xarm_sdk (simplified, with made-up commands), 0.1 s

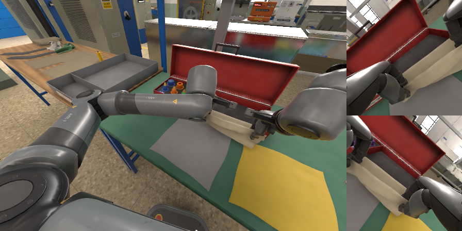R 434 -201 75, 0 0 -100, 96 -29 -1, 0, tips 16 37 124, 24 52 125, 6 53 125, -14 43 56. L 497 -29 70, -1 0 -100, -96 27 1, 0, tips 17 -35 124, 24 -51 125, 6 -50 125, -14 -43 57. Base. Head 14 46. Camera 128 20 418, 68 17 -72, 25 -97 0
right.set_servo_cartesian([433.8, -200.8, 75.1, -179.7, -0.2, 73.3])
right.set_gripper_position(0)
right.move_thumb(16.5, 36.8, 123.8)
right.move_index(23.9, 51.7, 125.1)
right.move_middle(5.6, 53.0, 124.5)
right.move_ring(-13.5, 42.6, 56.4)
left.set_servo_cartesian([497.0, -29.0, 70.0, 179.5, -0.1, -105.8])
left.set_gripper_position(0)
left.move_thumb(16.7, -34.7, 123.6)
left.move_index(23.8, -51.4, 125.0)
left.move_middle(5.6, -49.9, 124.9)
left.move_ring(-13.5, -42.6, 56.7)
base.move(0.0, 0.0, 0.0)
head.move(14.3, 45.7)

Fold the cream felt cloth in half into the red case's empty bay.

right.set_servo_cartesian([435.5, -201.0, 69.6, -179.7, -0.2, 73.4])
right.move_thumb(18.6, 55.3, 117.0)
right.move_index(22.8, 41.4, 120.9)
right.move_middle(5.6, 45.7, 120.5)
right.move_ring(-13.5, 42.6, 56.3)
left.set_servo_cartesian([497.5, -28.9, 64.5, 179.5, -0.1, -105.8])
left.move_thumb(18.8, -51.8, 117.6)
left.move_index(22.9, -42.9, 120.8)
left.move_middle(5.6, -41.2, 120.2)
left.move_ring(-13.4, -42.7, 56.7)
base.move(-0.1, 0.0, 0.0)
